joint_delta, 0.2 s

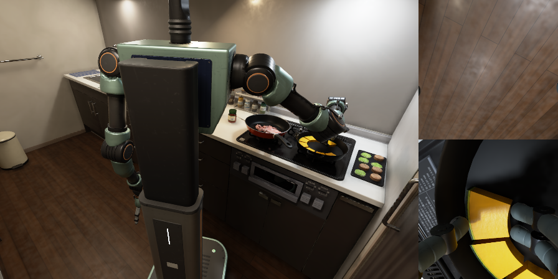R joints 15 54 67 43 -75 -150, 492 -670 933, 22 -22 -95, -64 70 -31, 39, tips 0 -27 144, 12 29 146, -12 29 146. L joints -17 6 43 -1 -20 1, 139 315 504, 10 9 -99, -99 4 -9, 126, tips 0 75 145, 12 -74 147, -12 -74 147. Torso joints 796. Base. Camera -576 -228 1487, 84 18 -51, 22 -98 2

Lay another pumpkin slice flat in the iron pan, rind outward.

R511493491492498494497t500500501i500498500m500498500 B500500500
